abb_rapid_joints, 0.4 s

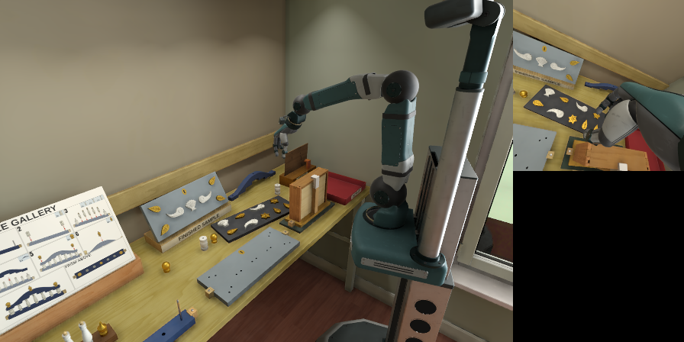R joints 22 -4 115 40 22, 488 -141 366, -1 25 -97, 76 -62 -17, 23, tips 15 21 124, 15 73 125, 6 44 74. Torso joints 651. Base. Camera 116 977 833, 36 -83 -42, -92 -38 -4
MoveAbsJ [21.7,-3.8,114.7,40.0,22.0], vmax, fine, tool0;
g_MoveTo 22.9;
Set_thumb [15.3,20.6,124.2];
Set_index [15.2,73.0,125.1];
Set_middle [6.2,43.9,74.3];
Set_torso [651.2];
Set_base [0.0,0.0,0.0];

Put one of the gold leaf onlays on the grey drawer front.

MoveAbsJ [18.0,9.0,111.2,35.8,24.8], vmax, fine, tool0;
Set_thumb [15.4,20.3,124.2];
Set_index [15.0,73.2,125.1];
Set_middle [6.1,43.5,74.2];
